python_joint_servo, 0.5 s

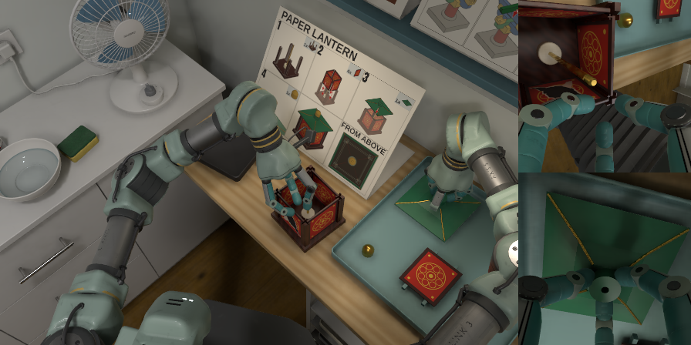R joints 99 40 -105 65 -112 103 -49, 607 -345 40, 0 0 -100, -76 -65 0, 23, tips 0 -19 145, 18 9 145, -16 9 145. L joints 82 12 -58 82 -119 126 -67, 462 -45 145, -33 -43 -84, -5 -88 47, 24, tips 0 20 146, 17 -10 147, -17 -10 146. Torso joints 260. Base. Camera -32 -168 1033, 52 21 -83, 26 -96 -8
right.servo_j([1.735, 0.697, -1.824, 1.135, -1.957, 1.797, -0.858])
right.gripper.move(0.023)
right.move_thumb(0.000, -0.019, 0.145)
right.move_index(0.018, 0.009, 0.145)
right.move_middle(-0.016, 0.009, 0.145)
left.servo_j([1.426, 0.210, -1.005, 1.438, -2.073, 2.191, -1.176])
left.gripper.move(0.024)
left.move_thumb(0.000, 0.020, 0.146)
left.move_index(0.017, -0.010, 0.147)
left.move_middle(-0.017, -0.010, 0.146)
torso.move(0.260)
base.move(0.000, 0.000, 0.000)

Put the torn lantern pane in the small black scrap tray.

right.servo_j([1.732, 0.696, -1.824, 1.131, -1.956, 1.796, -0.859])
right.gripper.move(0.008)
right.move_thumb(0.000, -0.004, 0.138)
right.move_index(0.000, -0.003, 0.134)
right.move_middle(0.001, -0.003, 0.134)
left.servo_j([1.380, 0.227, -1.014, 1.469, -2.083, 2.159, -1.170])
left.gripper.move(0.025)
left.move_index(0.017, -0.010, 0.146)
left.move_middle(-0.018, -0.011, 0.147)
